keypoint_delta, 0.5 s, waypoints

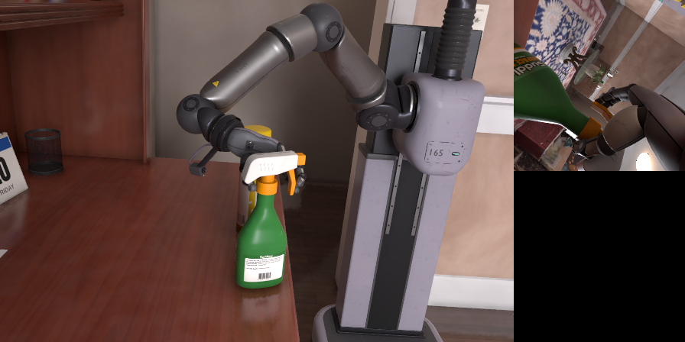R 47 268 675, 28 34 -90, 95 2 31, 62, tips 13 2 104, 20 75 105, 5 78 105, -9 34 56. Camera 1199, 2 34 94, 100 -7 0

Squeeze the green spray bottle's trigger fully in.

R495500498543501514453499485t502532496i499483499m500483498r500500497
